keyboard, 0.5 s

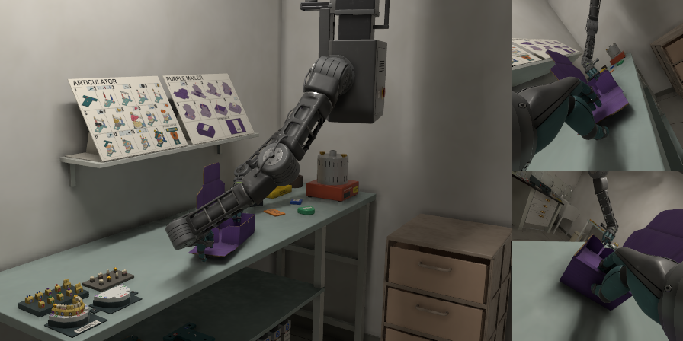R -70 626 2121, -8 93 -35, -23 -36 -90, 3, tips 18 44 121, 25 61 125, 9 61 125, -10 43 55. L -161 628 1762, 11 87 49, -21 50 -84, 44, tips 15 -17 125, 23 -76 125, 6 -76 126, -10 -40 66. Base. Camera 671, 0 20 98, 100 0 0

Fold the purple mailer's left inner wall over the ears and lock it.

R> a1 s3 i1 x3 L> d8 r11 w27
